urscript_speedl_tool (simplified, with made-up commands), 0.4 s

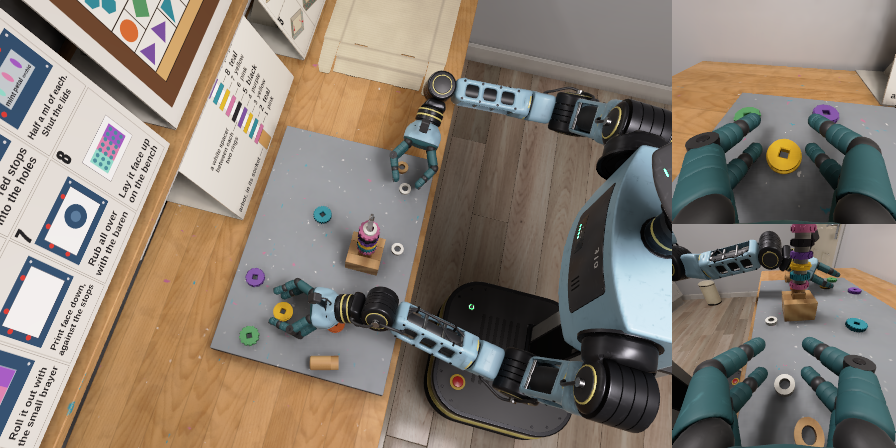R 180 1186 593, -32 37 -87, -94 0 35, 37, tips 19 -27 131, 19 27 131, -19 27 131, -19 -27 131. L -101 1207 295, -92 37 9, 10 0 99, 48, tips 19 33 131, 19 -32 131, -19 -32 131, -19 33 131. Base. Camera 1264, 1 93 38, 100 -1 0

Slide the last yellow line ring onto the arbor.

right: speedl(in_tool([0.000, 0.000, 0.000, 0.00, 0.00, 0.00]), a=5)
right: rq_move(169)
right: set_thumb([0.000, 0.000, 0.000])
right: set_index([0.000, 0.000, 0.000])
right: set_middle([0.000, 0.000, 0.000])
right: set_ring([0.000, 0.000, 0.000])
left: speedl(in_tool([-0.008, -0.001, 0.003, 0.00, 0.00, 0.00]), a=5)
left: rq_move(144)
left: set_thumb([0.000, 0.000, 0.000])
left: set_index([0.000, 0.000, 0.000])
left: set_middle([0.000, 0.000, 0.000])
left: set_ring([0.000, 0.000, 0.000])
set_base([0.000, 0.000, 0.000])
